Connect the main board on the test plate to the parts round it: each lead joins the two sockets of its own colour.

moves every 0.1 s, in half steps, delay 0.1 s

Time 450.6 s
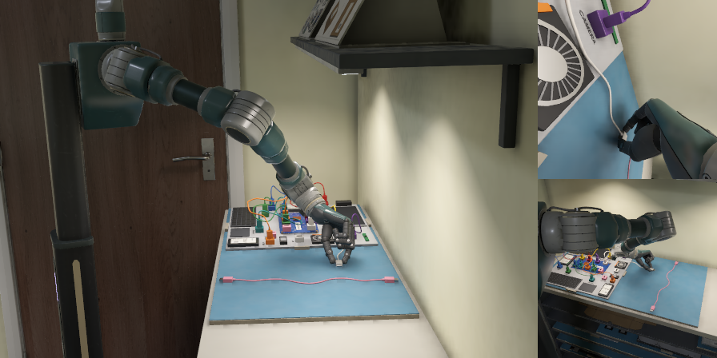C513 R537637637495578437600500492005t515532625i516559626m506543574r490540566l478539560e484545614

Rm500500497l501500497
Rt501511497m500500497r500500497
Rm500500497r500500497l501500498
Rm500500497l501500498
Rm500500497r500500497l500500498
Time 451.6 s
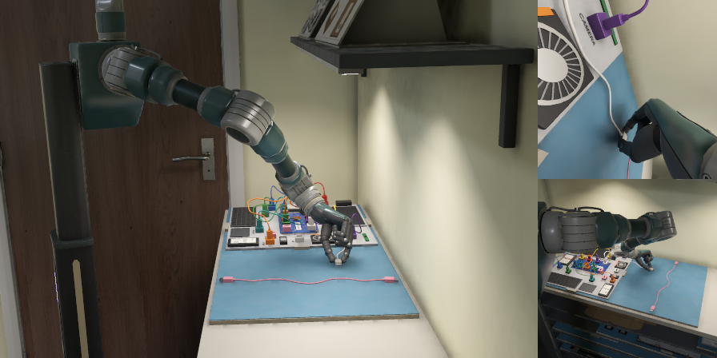C513 R536636638496578438600500493004t515532624i516558626m506544565r490541558l478540553e484544614

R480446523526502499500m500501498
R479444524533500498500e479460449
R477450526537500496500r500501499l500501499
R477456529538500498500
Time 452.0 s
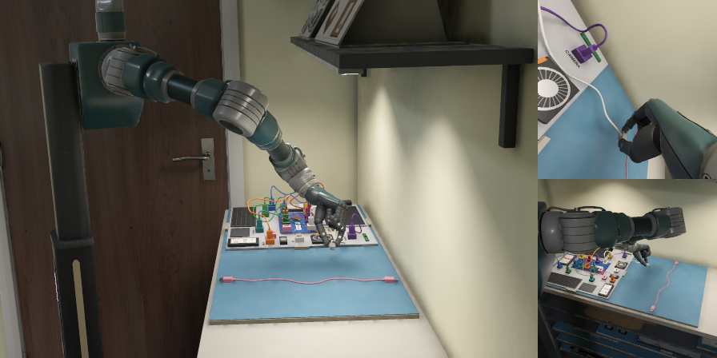C513 R533626643497589454600499493000t515535623i517555625m506545563r490541557l478541551e480538605

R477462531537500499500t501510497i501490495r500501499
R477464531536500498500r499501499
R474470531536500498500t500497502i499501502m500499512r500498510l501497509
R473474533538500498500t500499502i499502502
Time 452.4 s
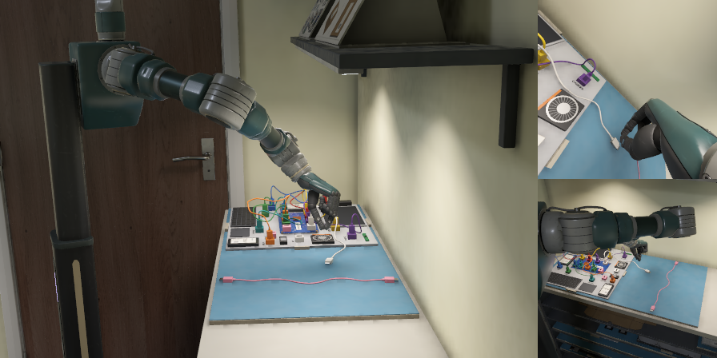C513 R529618651499598479600499493000t515540622i517550623m507545563r490542556l478542551e474533596

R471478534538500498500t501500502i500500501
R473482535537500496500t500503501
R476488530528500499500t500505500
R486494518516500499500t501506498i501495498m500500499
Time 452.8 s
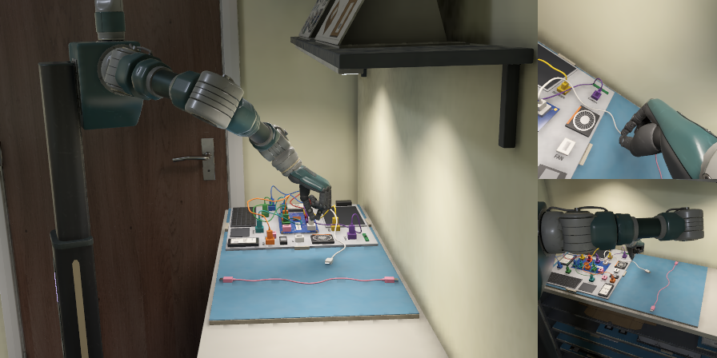C513 R524614658501600503600499492000t515539625i517552625m507544574r490540566l479539560e468531589

Rt502510496i502489496m500500497r500500497l501500498
Rt501504498i501494498l501500497
Rm500500497r500500498l501500498
R500496494497502500500t501501499i500498499m500500499
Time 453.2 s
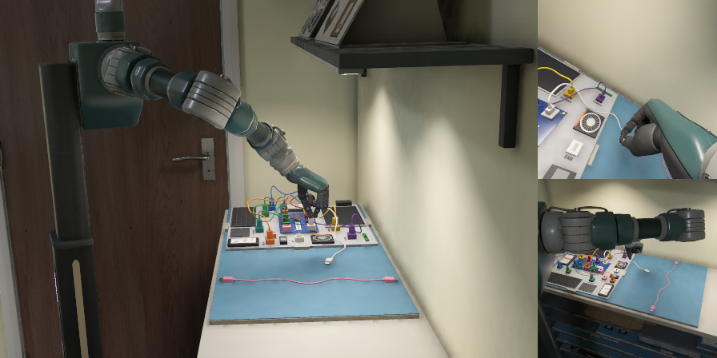C513 R523614660501599510600500492000t514540624i517551625m507544572r490540563l479539557e466531588

R502494485490504501500t501495500i499506501m500500501r500500501l500500501
R507494478480508502500t500489500i498514500m500500503r500500502
R511494477472512501500t500488500i498514500l500500502
R513496478466514504500i499510500r500500502
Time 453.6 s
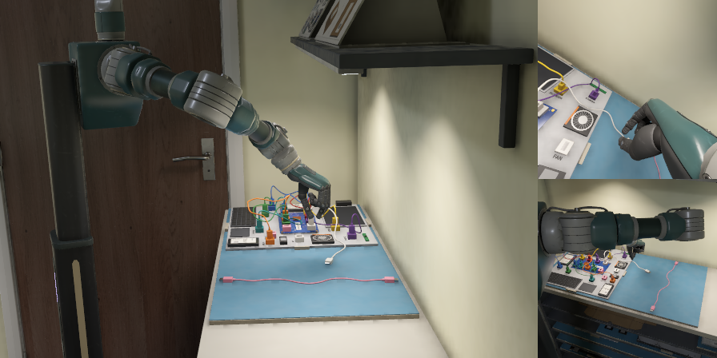C513 R524613656500600501599500488003t515533624i516559625m507544573r490540565l479539558e467531589

R511498479464514505500
R511498479466514507500
R510498481466514507500
R508500479464514508500
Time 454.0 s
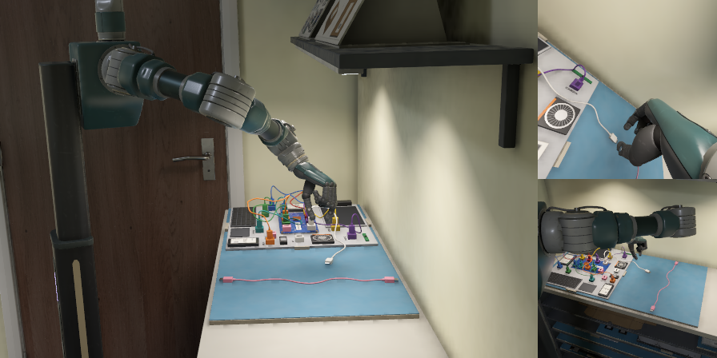C513 R527613650495597477598500478013t515527624i515566626m507544574r490540566l479539559e474533596

R510504481464514508500
R510506481465514509500
R511510482465514509500e533508551
R509516484467514511500
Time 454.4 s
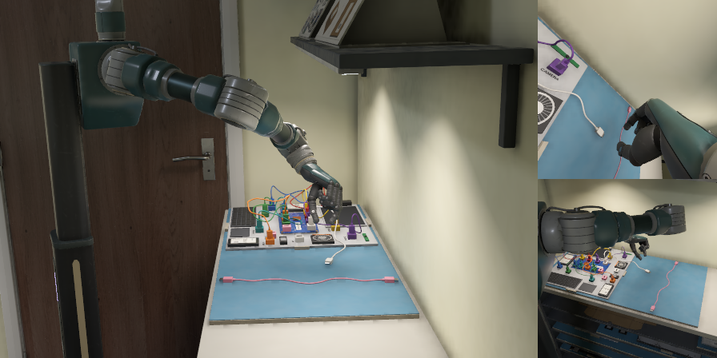C513 R529614645485588454595500469013t515527624i515566626m507544574r490540566l479539559e481535605

R509522486467514511500
R506530489468514512500
R506530492471512513500
R502536493478510509500
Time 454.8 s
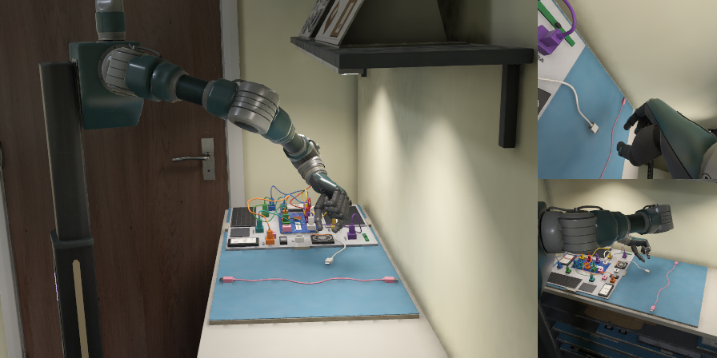C513 R531619641472573438591500459013t515527624i515566626m507544574r490540566l479539559e487539617

R500544494487506504500
R499542496
R499532499
R497518500
